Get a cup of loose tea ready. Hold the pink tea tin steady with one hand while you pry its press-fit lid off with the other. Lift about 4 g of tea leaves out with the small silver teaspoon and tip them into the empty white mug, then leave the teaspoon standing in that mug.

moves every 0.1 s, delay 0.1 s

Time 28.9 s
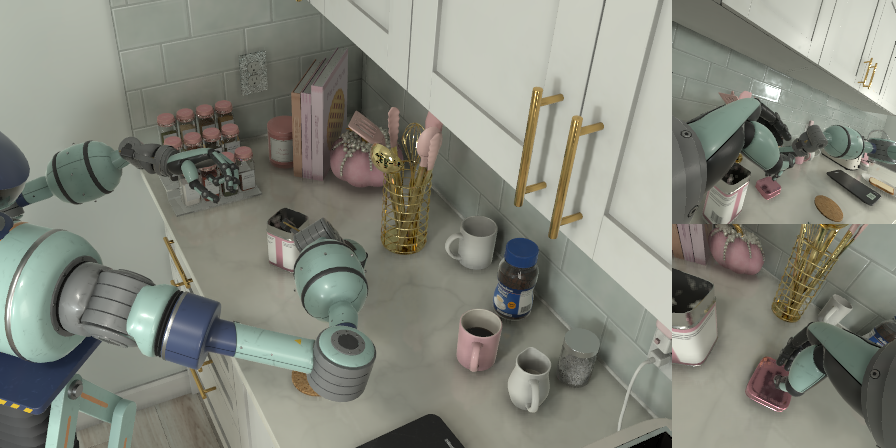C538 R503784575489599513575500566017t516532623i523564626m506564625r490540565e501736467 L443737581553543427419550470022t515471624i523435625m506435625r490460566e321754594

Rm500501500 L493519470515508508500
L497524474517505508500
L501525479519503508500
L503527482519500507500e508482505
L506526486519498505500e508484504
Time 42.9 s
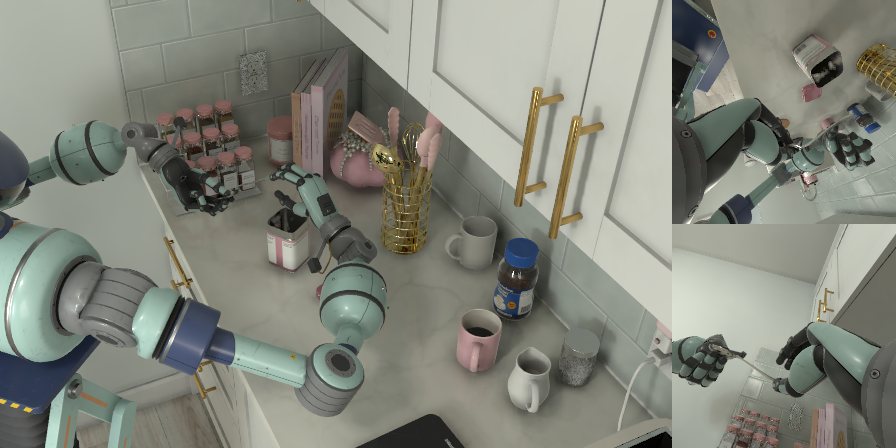C538 R472736591428518567495402521022t515528624i524565626m506566625r490540566e496753474 L445738581583486447492401514000t515461624i523447625m506448625r490457556e325744597

R500499497501500501500
L499499498500500500500t499491497
hold
R499499498
R498500499501501501500
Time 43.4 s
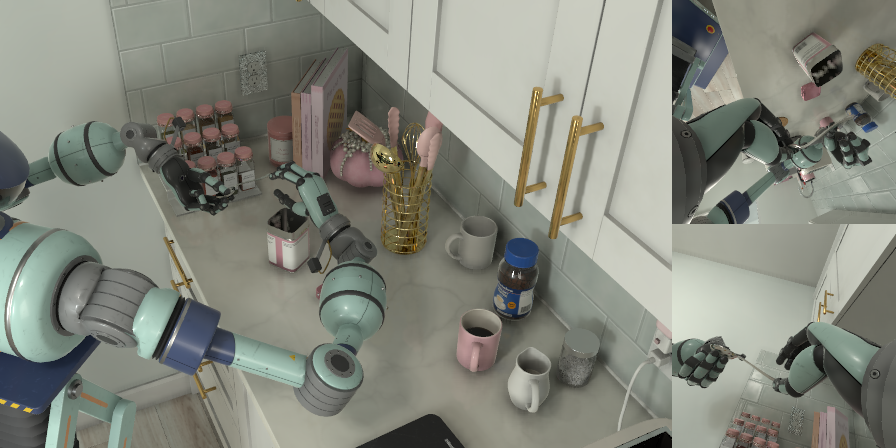C538 R472736591427517567496402520022t515528624i524565626m506566625r490540566e496753474 L445738581584485447491401515000t515461624i523447625m506448625r490457556e325744597

R497500500501502502500
R495501502502503505500
R494501505502504506500
R492502507502503505500
R491501507501502503500
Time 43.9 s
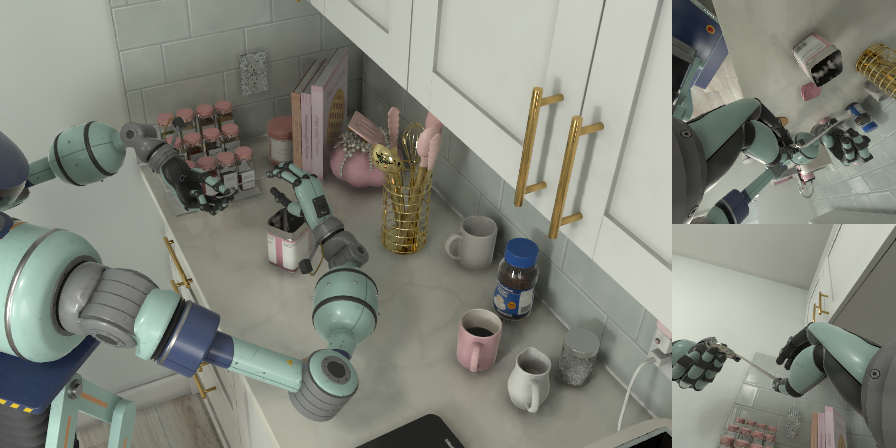C538 R470736594430510570504402518022t515528624i524565626m506566625r490540566e493759476 L445738581584485447492401515000t515461624i523447625m506448625r490457556e325744597

R490501506
R491500506t500502500i500497500m500498500
R493499504i500498500m500499500
R495499503t500506499i499496499m500497499r500501499
Rt500501500i500498500m500498500r500501500
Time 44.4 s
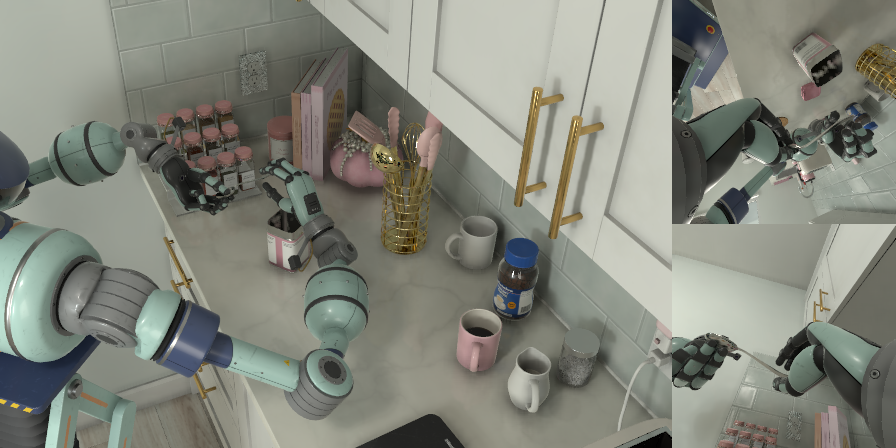C538 R466737597430509571505402517019t515530624i524563626m506564625r490540566e492761479 L445738581584485447491401515000t515461624i523447625m506448625r490457556e325744597

Rt500501500m500499500
Rt500504499i500497499m500498499r500500499
Rt500502500i500497500m500498500r500500501
Rt500503500i500495500m500496500
Rt500502501
Rt500503500i500495500m500495500
